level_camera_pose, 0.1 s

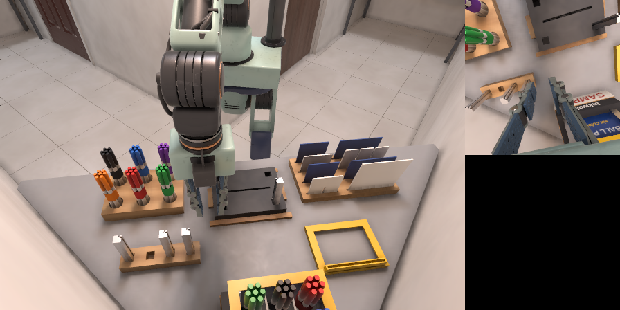R -46 459 294, 0 100 1, 99 -1 12, 28. Base. Camera 625, 0 73 68, 100 0 0
R489615324500600501599499512028 B500500500

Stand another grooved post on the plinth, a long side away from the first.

R480616318500600500599500511028
